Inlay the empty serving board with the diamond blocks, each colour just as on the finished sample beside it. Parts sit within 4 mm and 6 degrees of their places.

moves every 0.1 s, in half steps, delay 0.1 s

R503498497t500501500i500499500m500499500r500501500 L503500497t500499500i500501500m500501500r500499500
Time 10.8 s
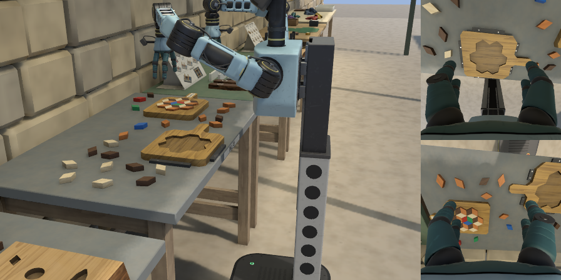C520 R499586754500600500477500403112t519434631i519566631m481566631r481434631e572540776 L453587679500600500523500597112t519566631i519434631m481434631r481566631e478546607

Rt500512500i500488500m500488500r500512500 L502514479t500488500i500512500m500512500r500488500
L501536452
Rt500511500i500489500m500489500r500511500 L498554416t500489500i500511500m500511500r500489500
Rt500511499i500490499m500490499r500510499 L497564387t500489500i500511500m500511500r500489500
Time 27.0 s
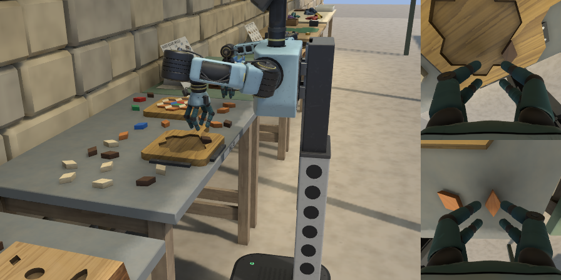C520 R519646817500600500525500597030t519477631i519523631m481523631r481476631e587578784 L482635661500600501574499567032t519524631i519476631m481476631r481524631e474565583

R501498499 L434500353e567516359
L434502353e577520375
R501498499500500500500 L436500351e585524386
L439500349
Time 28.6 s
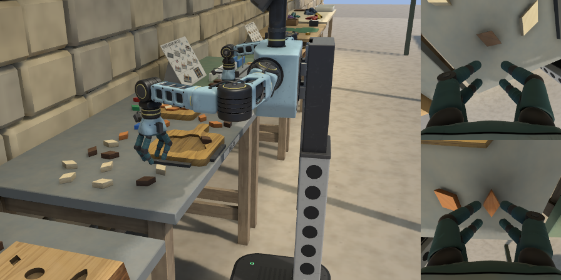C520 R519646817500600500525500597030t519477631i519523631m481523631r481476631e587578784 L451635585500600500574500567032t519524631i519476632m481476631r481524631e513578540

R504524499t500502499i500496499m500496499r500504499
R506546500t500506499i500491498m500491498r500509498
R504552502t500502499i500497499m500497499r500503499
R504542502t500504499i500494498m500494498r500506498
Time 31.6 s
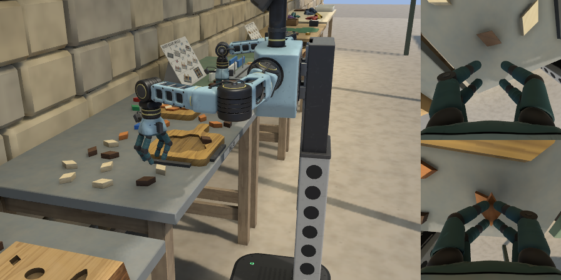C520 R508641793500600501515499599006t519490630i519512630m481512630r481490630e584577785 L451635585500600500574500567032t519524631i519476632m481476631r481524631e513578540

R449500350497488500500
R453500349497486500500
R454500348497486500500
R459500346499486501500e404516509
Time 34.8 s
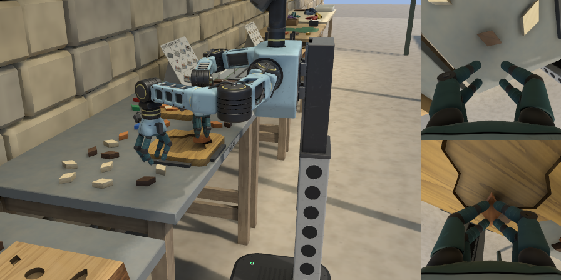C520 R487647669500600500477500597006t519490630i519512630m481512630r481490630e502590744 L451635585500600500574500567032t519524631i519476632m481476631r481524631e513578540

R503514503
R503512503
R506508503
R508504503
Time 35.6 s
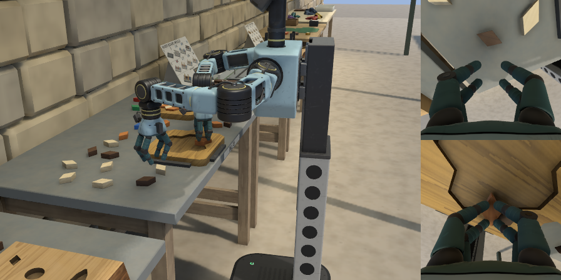C520 R489650670500600500477500597006t519490630i519512630m481512630r481490630e502591745 L451635585500600500574500567032t519524631i519476632m481476631r481524631e513578540

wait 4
R504500502
hold
hold
R504500502t499509496i500485493m500486493r500514493 L477510505500476500500t500499500i500504499m500503499r500498500
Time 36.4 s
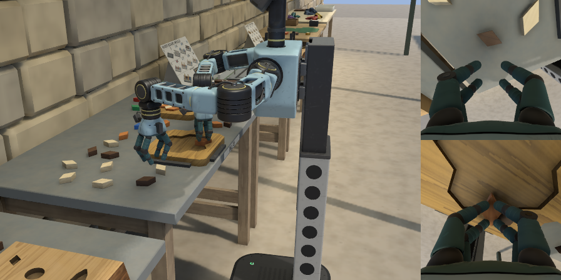C520 R489650670500600500477500597006t519490630i519512630m481512630r481490630e502591745 L451635585500600500574500567032t519524631i519476632m481476631r481524631e513578540

R506500503t499501499i500494497m500495497r500505497 L449520507500450500500t500495499i500509497m500509497r500492498
Rt499491501i500506500m500507500r500492500 L413530511500430500500t500498500i500504499m500504499r500498500e424478539
R503498503t499486501i500511501m500512501r500487501 L391532513500424503500t500495499i500508498m500508498r500492498e408474554
R501488501t500487502i500512502m500513502r500486502 L377530515500422503500t500501501i500496501m500497501r500503501
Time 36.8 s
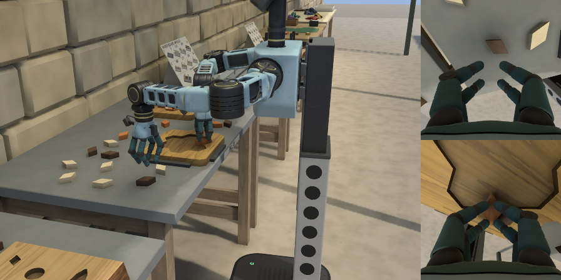C520 R489650670500600500477500597011t518486630i519514630m481514629r481488629e502591745 L440639586501600500552499586023t519521630i519482630m481482630r481519630e502575546

R500472503i500508501m500508501r500491501 L372528517498424504500r500503501
R501450510t500498500 L372534517500424503500
R502434526i500501500 L378542517498426504500m500497501
R501430562 L403550515498434504500
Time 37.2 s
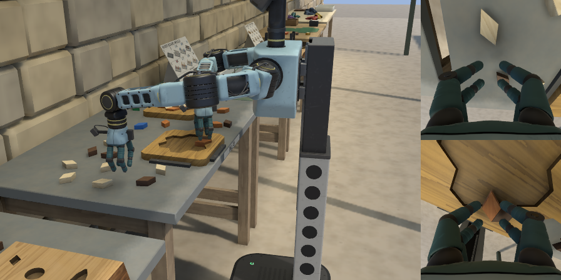C520 R489645671500600500477500597031t518476631i519524631m481524631r481476631e502588747 L418645588502600501508499600027t519522631i519479631m481480631r481521631e485574561

R500436599 L433550511498446504500
R501458629 L466544508498466504500
R502478642 L487534504500482503500
R505494647 L499520501
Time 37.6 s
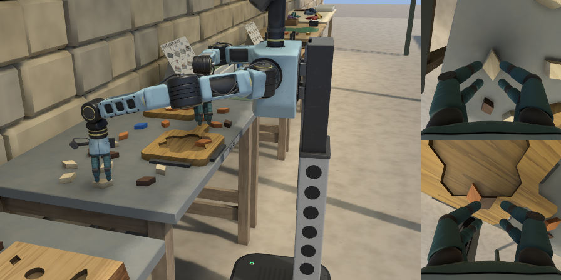C520 R488635688499600499477501597031t518477631i519524631m481524631r481476631e513584764 L407654590501600500479500598027t519522631i519478631m481479631r481522631e478579570

R505500647 L500508500
R506502646 L501502499499500501500
R509502646
R511500647 L503498500
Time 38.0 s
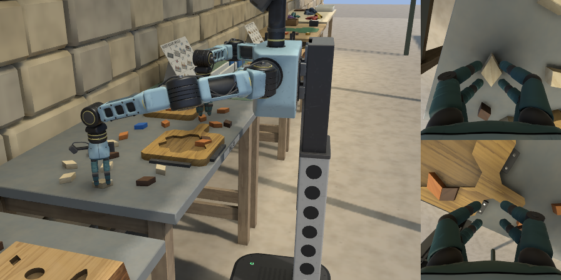C520 R489634713499600499477501597031t518477631i519524631m481524631r481476631e532583780 L406656590500600500477500597027t519522631i519478631m481479631r481522631e478580571

R512500646
R513500647
R515500646
R516500648
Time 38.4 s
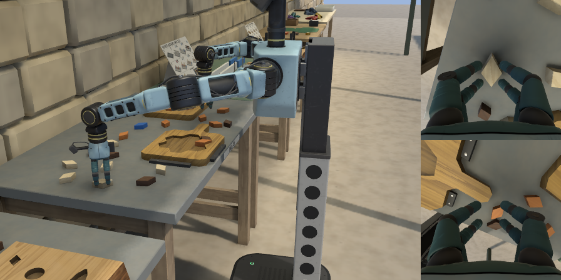C520 R490634738500600499477501597031t518477631i519524631m481524631r481476631e553582787 L406656590500600500477500597027t519522631i519478631m481479631r481522631e478580571

R518500646
R518502638
R518502624
R516500598
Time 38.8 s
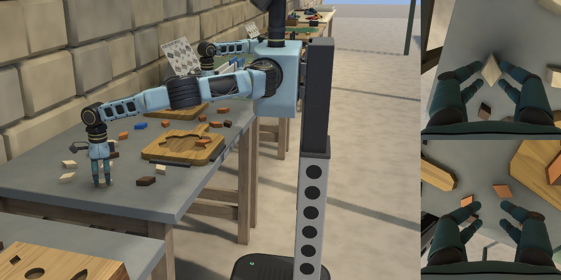C520 R493634763500600499477501597031t518477631i519524631m481524631r481476631e567580788 L406656590500600500477500597027t519522631i519478631m481479631r481522631e478580571

R514500572
R509500541
hold
hold
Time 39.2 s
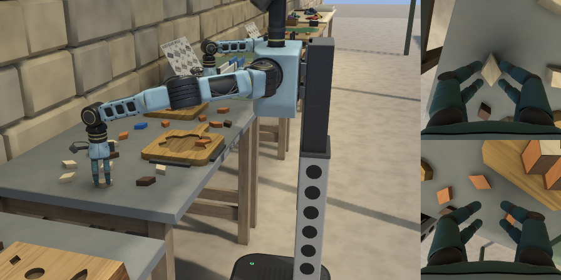C520 R495635775500600499477501597031t518477631i519524631m481524631r481476631e571579788 L406656590500600500477500597027t519522631i519478631m481479631r481522631e478580571

hold
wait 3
R501498499
R500498497
hold
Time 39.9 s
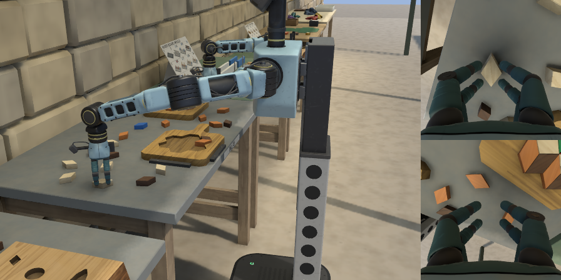C520 R495635775500600500477500597031t518477631i519524631m481524631r481476631e571579788 L406656590500600500477500597027t519522631i519478631m481479631r481522631e478580571

hold
hold
L503500500t500494500i500504500m500505500r500495500
L500502500
Lt500494500i500504500m500505500r500495500
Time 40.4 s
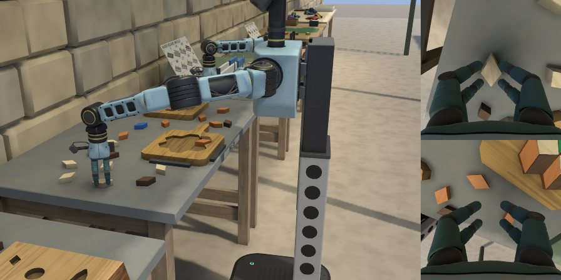C520 R495635775500600500477500597031t518477631i519524631m481524631r481476631e571579788 L406656590500600500477500597021t519518631i519480631m481481631r481519631e478580571

Lt500494500i500504500m500505500r500495500
Lt500494500i500504500m500505500r500495500
Lt500499500i500504500m500500499r500495500
Lt500497498i500503499m500505498r500496498
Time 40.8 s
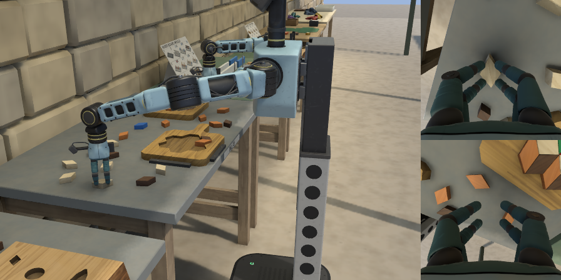C520 R495635775500600500477500597031t518477631i519524631m481524631r481476631e571579788 L406656590500600500477500597014t519513632i519483631m481484632r481515631e478580571

Lt500494497i500508497m500510496r500492497
hold
L503498500
L503490500t500497499
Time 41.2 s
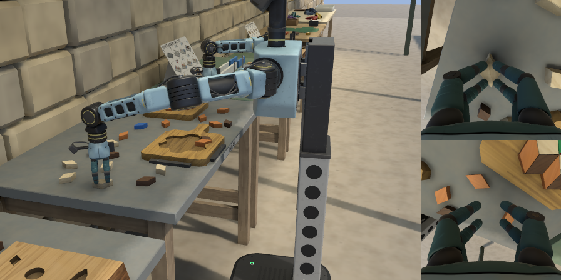C520 R495635775500600500477500597031t518477631i519524631m481524631r481476631e571579788 L406656590500600500477500597006t519510630i519488629m481488630r481511630e478580571

L503476500t500496499i500505498m500507498r500494498
L508454506500496500500t500495498i500506498m500508497r500493497
L519436517500490500500i500508497m500509497r500492496
L539430541500480500500t499494498i500509497m500510496r500490496
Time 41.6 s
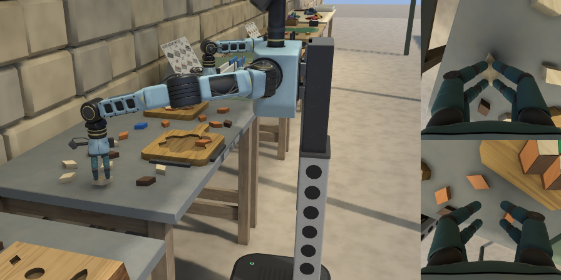C520 R495635775500600500477500597031t518477631i519524631m481524631r481476631e571579788 L407649592500600500475500597006t519509630i519487630m481488630r481511630e479577569

L558436561500472500500t499493497i500510496m500512495r500489495e518462475
L576458582500468500500i500512495m500513494r500488494e519466476
L588478596501466499500t499491496i500513494m500514494r500487494e515474483
L595492606501464499500i500514494m500515493r500486493
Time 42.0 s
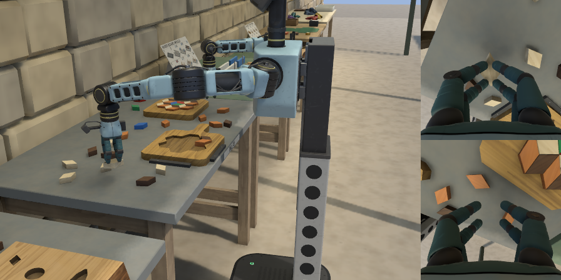C520 R495635775500600500477500597031t518477631i519524631m481524631r481476631e571579788 L418641604499600500458500591006t519510630i519487630m481488630r481511630e483571564

L598498608501464499500
L598500608501464499500
L598500608501466499500
L598500608503466497500
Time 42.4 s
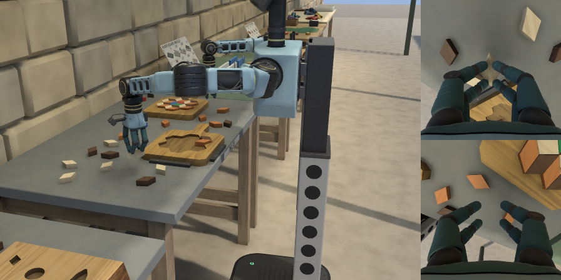C520 R495635775500600500477500597031t518477631i519524631m481524631r481476631e570579788 L435641623499600500440500580006t519509630i519488630m481488630r481511630e482569565

L598500608503466497500e476484542
L598500608500464497500e470482556
L598500608500464497500e469480563
L598500608501464499500e469484571
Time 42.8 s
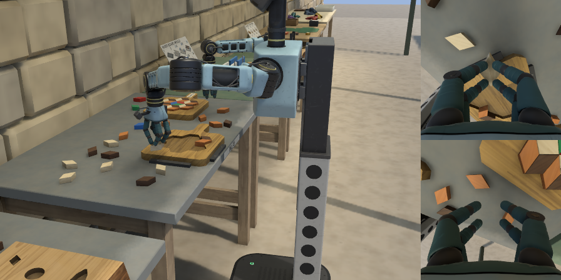C520 R495635775500600500477500597031t518477631i519524631m481524631r481476631e570579788 L451641642499600499424500566006t519509630i519488630m481488630r481511630e478566573

L598500608501466499500e470484578
L598500608501466499500
L596500607501466499500
L592506600501466499500
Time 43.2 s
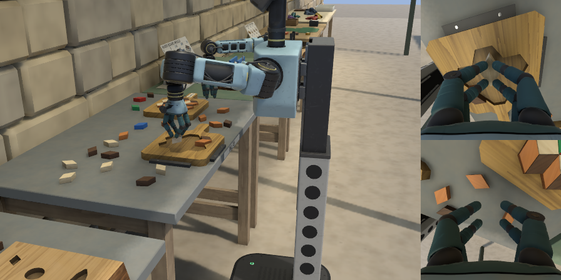C520 R495635775500600500477500597031t518477631i519524631m481524631r481476631e570580788 L468641661499600499413500548006t519509630i519488630m481488630r481511630e473563588

L584510591501468499500
L569516572503474497500
L551518554504480499500
L530514529503488500500
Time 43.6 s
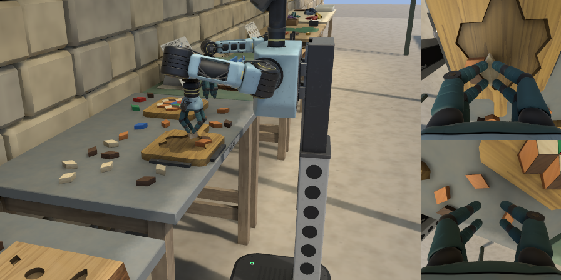C520 R495635775500600500477500597031t518477631i519524631m481524631r481476631e570580788 L480643675500600499406500533006t519509630i519488630m481488630r481511630e471564603

L514506512
hold
L501500499501500499500
hold
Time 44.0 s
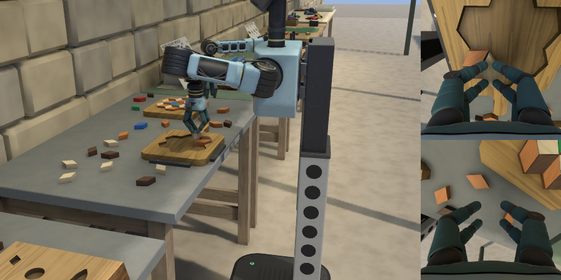C520 R495635775500600500477500597031t518477631i519524631m481524631r481476631e570580788 L482644677500600500405500531006t519509630i519488630m481488630r481511630e471564605

hold
L503502497500506500500
L503504497500510500500
L503508497500510500500
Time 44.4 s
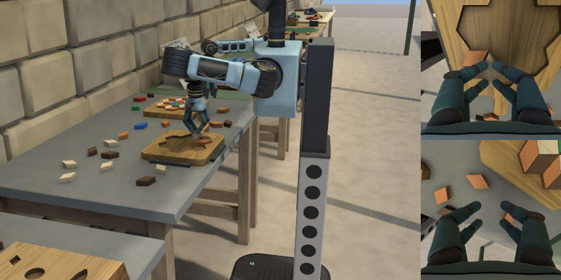C520 R495635775500600500477500597031t518477631i519524631m481524631r481476631e570580788 L482644677500600500406500533006t519509630i519488630m481488630r481511630e471564605

L501512499
L501514499
L501514499
L500512497
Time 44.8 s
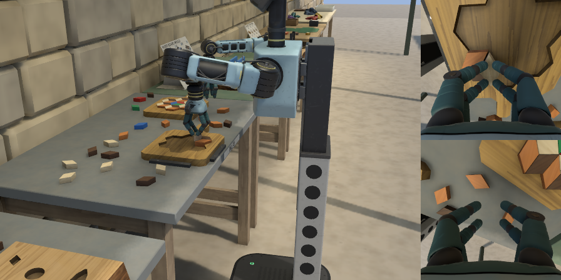C520 R495635775500600500477500597031t518477631i519524631m481524631r481476631e570580788 L482647677500600500407500536006t519509630i519488630m481488630r481511630e470566606

L502512496
L502512496
L503512497
L507510496
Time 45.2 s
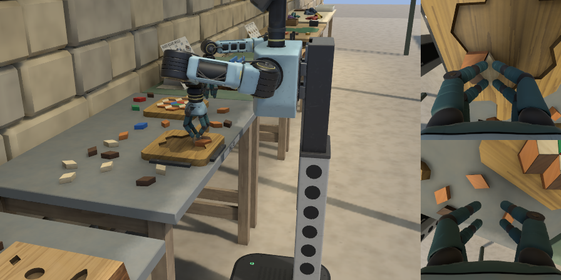C520 R495635775500600500477500597031t518477631i519524631m481524631r481476631e570580788 L482649677500600500407500536006t519509630i519488630m481488630r481511630e470567606

L510508496
hold
hold
hold
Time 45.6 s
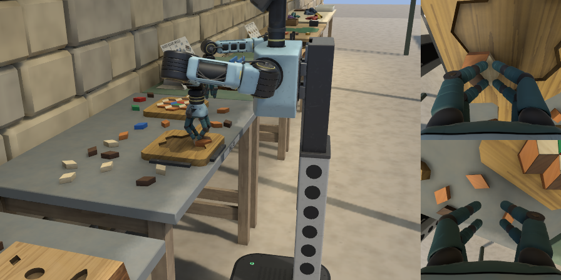C520 R495635775500600500477500597031t518477631i519524631m481524631r481476631e570580788 L483650676500600500407500536006t519510630i519488630m481488630r481511630e470567606

hold
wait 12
Lt499490495i500515493m500516492r500485493
L503500497t499492496i500512494m500513494r500488494
Lt499501499i500503498m500503498r500498498
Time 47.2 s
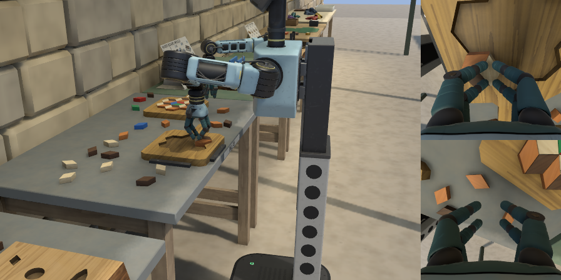C520 R495635775500600500477500597031t518477631i519524631m481524631r481476631e571580788 L483650676500600500407500536006t519510630i519488630m481488630r481511630e470567606

L503502497t499510501i500494501m500493501r500508501
L503498497t499512502i500490502m500490502r500511502
L503488497t500511502m500489502r500511502
L500472497t500505501r500506501
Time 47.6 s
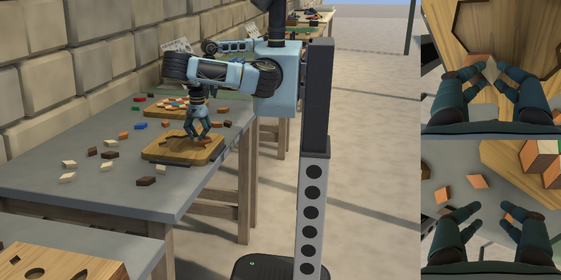C520 R495635775500600500477500597031t518477631i519524631m481524631r481476631e571580788 L483650676500600500407500536024t518521631i519481631m481481631r481519631e470567606

L496454490500504500500m500497500
L489442474500510500500i500499500e508468468
L473454440500518500500
L456476404500526500500
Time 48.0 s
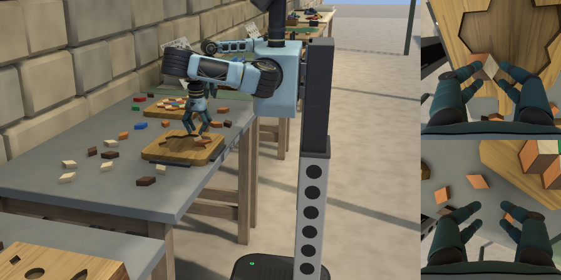C520 R495635775500600499477501597031t518477631i519524631m481524631r481476631e570580788 L481642673500600500409500540028t518522632i519478631m481478631r481522631e471562600

L444494380500530500500
L439500373500532500500
L438500371499532501500
L439500373499532501500e549512387
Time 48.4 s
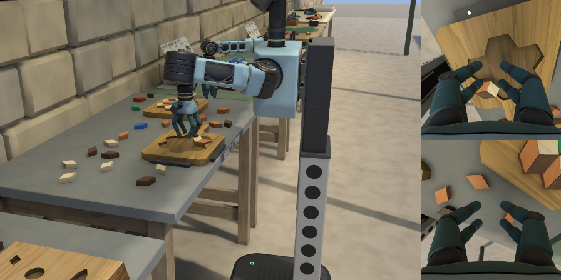C520 R495635775500600500477500597031t518477631i519524631m481524631r481476631e571580788 L470641652500600501418499557028t518522632i519478631m481478631r481522631e476564578

L439500373497532500500e553516399
L438500371497532500500e560514404
L437502370497534500500
L437504370499534501500
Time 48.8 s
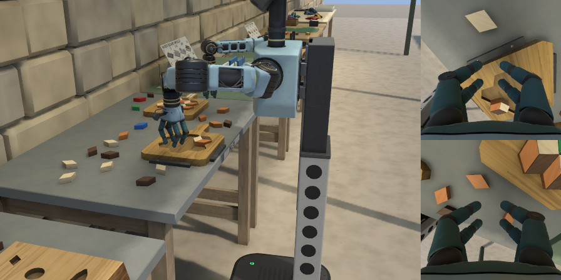C520 R495635775500600499477500597031t518477631i519524631m481524631r481476631e571579788 L460641630501600501430500572028t518522632i519478631m481478631r481522631e487567560

L438510371499534501500
L439520373499532501500
L441536374499532501500
L442548381499532501500
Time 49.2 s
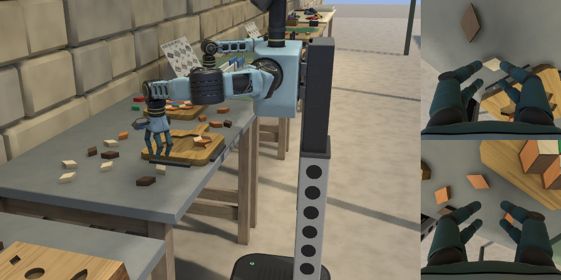C520 R495635775500600500477500597031t518477631i519524631m481524631r481476631e570579788 L449644608501600502446499584028t518522632i519478631m481478631r481522631e496572550

L454554403497528503500
L468554431497522503500
L485548461496514501500
L495536483e490502507
